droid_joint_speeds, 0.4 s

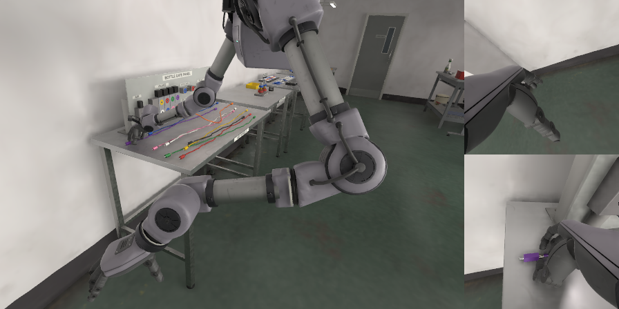R joints 19 12 44 -18 -31 84, 568 -446 -3, 33 22 -92, 45 -89 -5, 11, tips 16 28 108, 23 65 109, 5 43 74, -11 40 66, -27 37 59. L joints -33 29 112 14 -41 16, 311 392 64, 0 0 -100, -100 0 0, 96, tips 15 12 123, 26 -105 124, 5 -106 125, -16 -106 122, -40 -102 103. Torso joints 643. Base. Camera 143 750 542, -8 -89 -45, -100 6 5

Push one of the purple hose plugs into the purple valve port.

[0.00, 0.00, 0.00, 0.00, 0.00, 0.00, 0.98, 0.001, 0.015, 0.001, 0.000, -0.013, 0.000, 0.000, 0.000, 0.000, 0.000, 0.000, 0.000, 0.000, 0.000, 0.000, 0.00, 0.00, 0.00, 0.00, 0.00, 0.00, 0.00, 0.000, 0.000, 0.000, 0.000, 0.000, 0.000, 0.000, 0.000, 0.000, 0.000, 0.000, 0.000, 0.000, 0.000, 0.000, 0.000, 0.000, 0.000, 0.000]
